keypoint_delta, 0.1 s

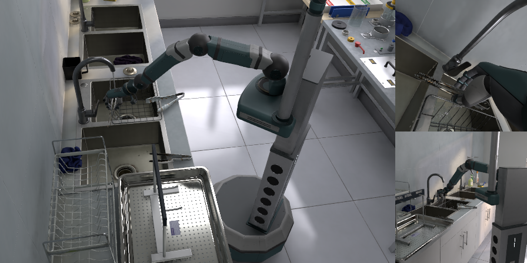R -347 1300 1437, -21 98 4, -97 -21 12, 17, tips 15 29 125, 25 59 126, 6 63 125. Base. Camera 1376, 5 71 70, 100 -7 0

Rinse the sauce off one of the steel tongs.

R504496499484497512513503506t501503499i499497499m500499501 B500500500
